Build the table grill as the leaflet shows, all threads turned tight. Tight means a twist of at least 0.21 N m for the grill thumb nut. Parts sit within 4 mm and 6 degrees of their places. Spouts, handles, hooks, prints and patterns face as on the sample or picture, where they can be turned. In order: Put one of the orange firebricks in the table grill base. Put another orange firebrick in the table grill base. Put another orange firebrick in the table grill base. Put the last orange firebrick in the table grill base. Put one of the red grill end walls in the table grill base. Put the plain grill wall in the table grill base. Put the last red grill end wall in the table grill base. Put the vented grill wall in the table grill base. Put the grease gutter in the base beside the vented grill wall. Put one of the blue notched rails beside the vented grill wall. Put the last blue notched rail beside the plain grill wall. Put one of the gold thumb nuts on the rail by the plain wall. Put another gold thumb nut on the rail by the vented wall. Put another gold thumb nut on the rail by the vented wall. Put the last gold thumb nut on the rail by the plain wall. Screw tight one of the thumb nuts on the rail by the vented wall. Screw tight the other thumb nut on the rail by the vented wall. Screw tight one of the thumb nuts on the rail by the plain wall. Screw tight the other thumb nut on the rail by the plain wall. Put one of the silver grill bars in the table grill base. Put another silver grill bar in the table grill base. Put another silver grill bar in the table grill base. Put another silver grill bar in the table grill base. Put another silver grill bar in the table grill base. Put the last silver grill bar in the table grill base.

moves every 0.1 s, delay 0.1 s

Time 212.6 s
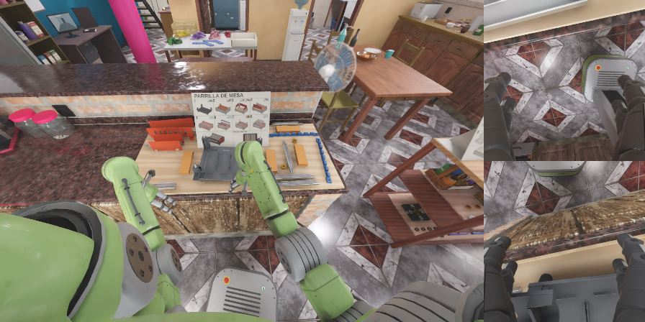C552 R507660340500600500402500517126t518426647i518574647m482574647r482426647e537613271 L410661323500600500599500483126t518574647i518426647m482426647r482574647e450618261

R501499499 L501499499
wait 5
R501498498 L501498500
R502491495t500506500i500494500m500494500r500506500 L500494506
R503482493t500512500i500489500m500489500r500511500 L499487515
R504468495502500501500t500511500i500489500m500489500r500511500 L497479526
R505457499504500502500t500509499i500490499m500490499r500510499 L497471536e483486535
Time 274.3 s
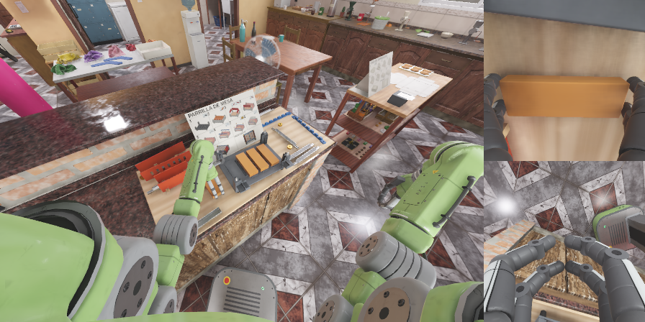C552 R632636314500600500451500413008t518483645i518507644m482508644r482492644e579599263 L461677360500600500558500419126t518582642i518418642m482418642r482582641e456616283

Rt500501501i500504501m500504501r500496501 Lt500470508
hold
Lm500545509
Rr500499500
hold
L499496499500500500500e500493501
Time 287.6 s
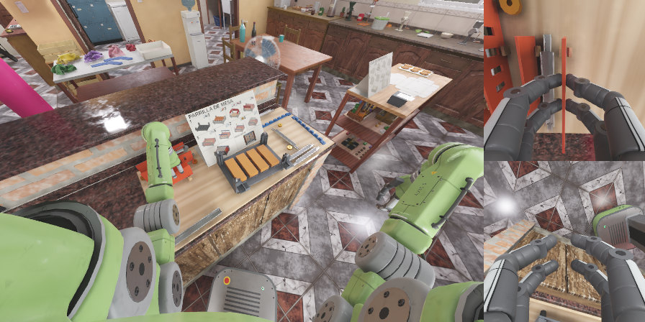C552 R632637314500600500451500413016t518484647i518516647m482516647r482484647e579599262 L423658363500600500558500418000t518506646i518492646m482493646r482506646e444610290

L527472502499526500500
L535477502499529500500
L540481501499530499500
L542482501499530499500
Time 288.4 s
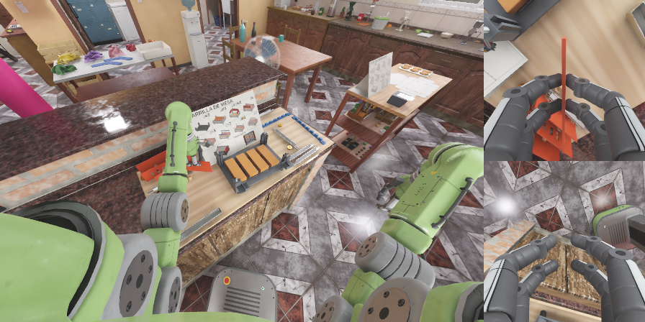C552 R632637314500600500451500413016t518484647i518516647m482516647r482484647e579599262 L449641365501600499489499401000t518506646i518492646m482493646r482506646e453600292

L541485499499530499500
L541486499500530499500
L540489499500530498500
L538491500500529498500
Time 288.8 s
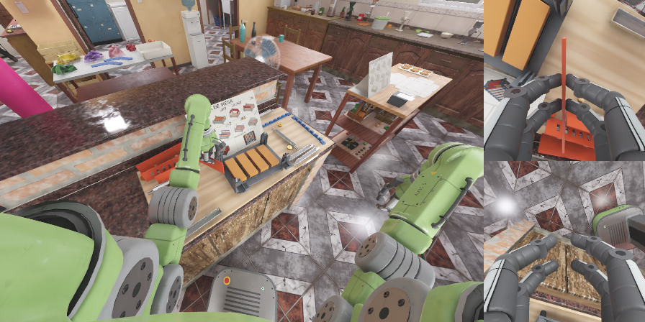C552 R632637314500600500451500413016t518484647i518516647m482516647r482484647e579599262 L468635365501600498443498418000t518506646i518492646m482493646r482506646e459597294

L531496499500525499500
L524500499500520499500
L514503499500513499500e506500502
L506503499500507499500
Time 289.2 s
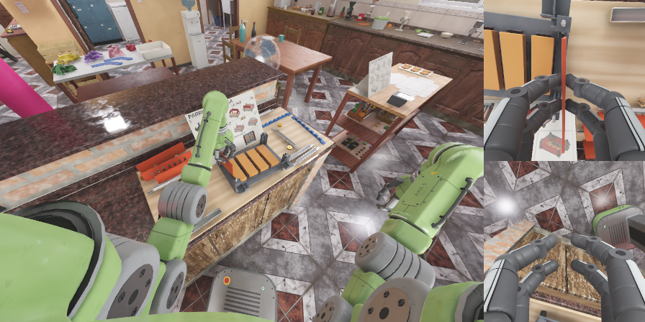C552 R632637314500600500451500413016t518484647i518516647m482516647r482484647e579599262 L482634365501600497417499444000t518506646i518492646m482493646r482506646e464596296

hold
hold
L498498499501500500500
hold
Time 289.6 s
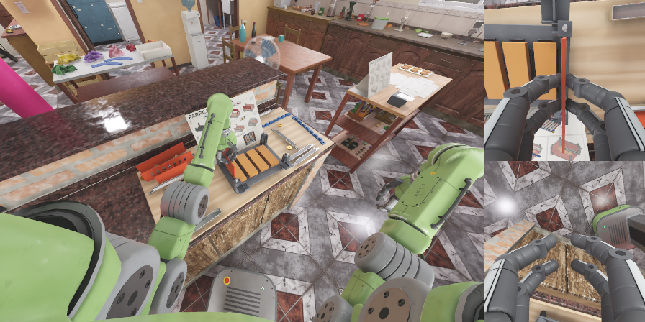C552 R632638314500600500451500413016t518484647i518516647m482516647r482484647e579600262 L484635365502600496414500449000t518506646i518492646m482493646r482506646e465596296

hold
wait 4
L498499498
hold
hold
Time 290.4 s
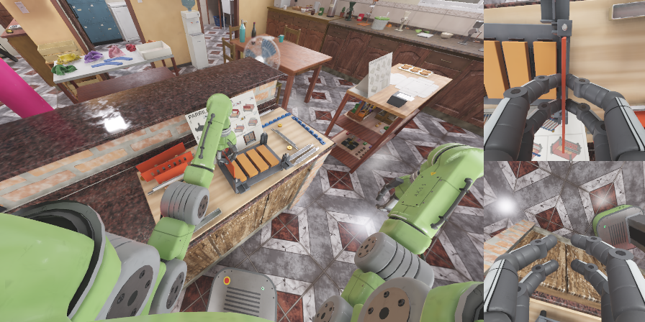C552 R632638314500600500451500413016t518484647i518516647m482516647r482484647e579600262 L484636365502600497414500449000t518506646i518492646m482493646r482506646e465597296

hold
L499502499501500499500t500477485i500536474m500536474r500465476
L499504499502501499500
L499505498
L499503499
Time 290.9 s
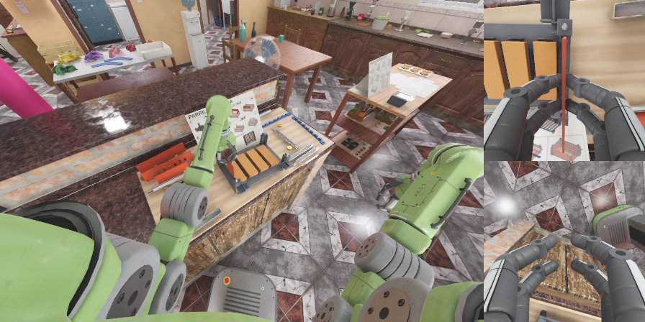C552 R632638314500600500451500413016t518484647i518516647m482516647r482484647e579600262 L484637366503600498413501450000t518506645i518493646m482493646r482506646e464598295

L499503500e500500502
L499502500e499499501
L498502500e499500501
L498502499e500502501
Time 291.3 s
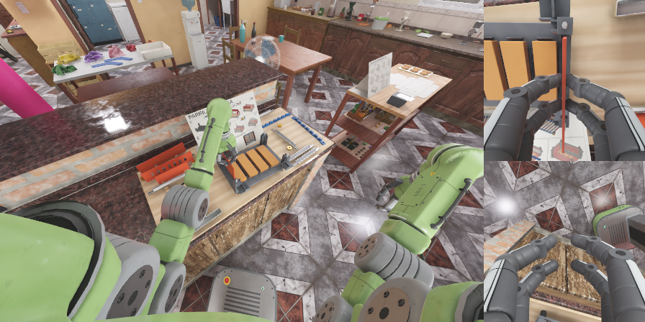C552 R632638314500600500451500413016t518484647i518516647m482516647r482484647e579600262 L484639366503600498413501450000t518506645i518493646m482493646r482506646e464599295

L499503499501500500500e500503499
L499505498502500501500
L499505497503500501500
L500505497503500501500
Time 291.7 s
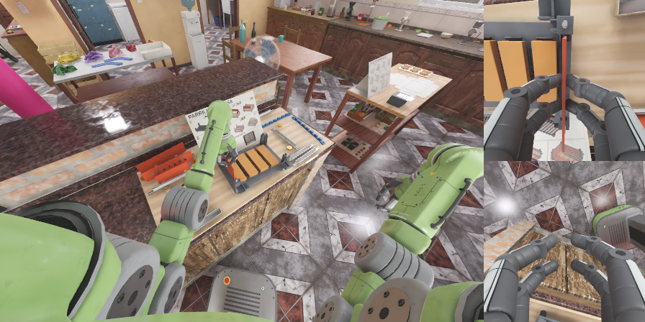C552 R632638314500600500451500413016t518484647i518516647m482516647r482484647e579600263 L484640366502600499413502450000t518506645i518493646m482493646r482506646e464601294

hold
hold
L499498499
hold
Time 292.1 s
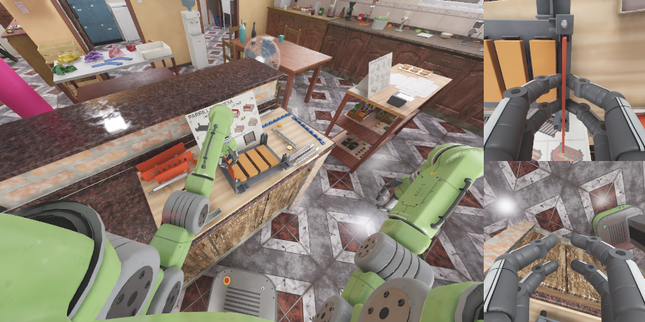C552 R632638314500600500451500413016t518484647i518516647m482516647r482484647e579600262 L484643365501600502413502450000t518506645i518493646m482493646r482506646e464603293

L499500498
L499505499
L500511499
L500517498
L499522498501500500500
